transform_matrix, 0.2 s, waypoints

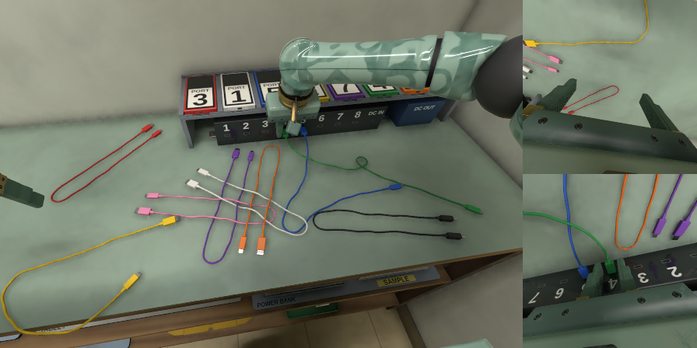R 627 -144 874, 25 0 -97, 0 100 0, 26. L 424 365 973, 26 1 -97, 0 100 1, 110. Base. Head -9 52. Camera 172 -11 1292, 61 -9 -78, -15 -99 0
right matrix: -0.969 0.000 0.247 0.627 0.000 1.000 0.001 -0.144 -0.247 0.001 -0.969 0.874; gripper: 0.026
left matrix: -0.966 -0.003 0.259 0.424 -0.001 1.000 0.006 0.365 -0.259 0.006 -0.966 0.973; gripper: 0.110
base: 0.000 0.000 0.000
head: -0.151 0.900

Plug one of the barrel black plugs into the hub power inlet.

right matrix: -0.969 0.000 0.247 0.617 0.000 1.000 0.001 -0.129 -0.247 0.001 -0.969 0.906
left matrix: -0.966 -0.003 0.260 0.424 -0.001 1.000 0.006 0.365 -0.260 0.006 -0.966 0.973
